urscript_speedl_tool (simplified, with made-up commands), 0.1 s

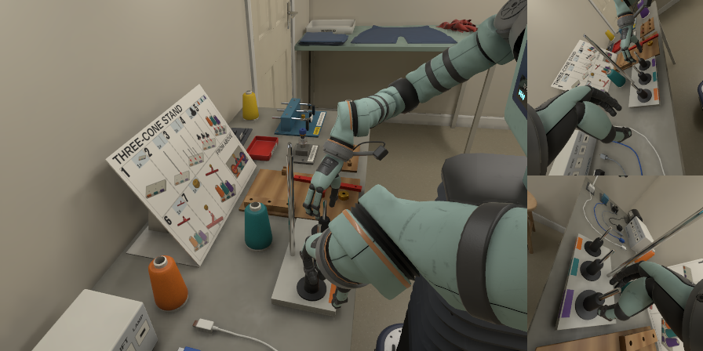R 100 494 598, 0 100 -2, -77 -1 -64, 40, tips 13 13 105, 20 66 106, 5 65 105. L 58 386 302, 1 100 0, 41 0 -91, 32, tips 13 -17 105, 20 -62 106, 5 -62 105. Base. Camera 587, -4 55 83, 100 7 0

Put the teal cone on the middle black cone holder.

right: speedl(in_tool([-0.117, 0.102, -0.118, 0.02, 0.03, -0.36]), a=5)
right: rq_move(127)
right: set_thumb([0.000, 0.000, 0.000])
right: set_index([0.000, 0.000, 0.000])
right: set_middle([0.000, 0.000, 0.000])
left: speedl(in_tool([0.000, 0.000, 0.000, 0.00, 0.00, 0.00]), a=5)
left: rq_move(154)
left: set_thumb([0.000, 0.000, 0.000])
left: set_index([0.000, 0.000, 0.000])
left: set_middle([0.000, 0.000, 0.000])
set_base([0.000, 0.000, 0.00])
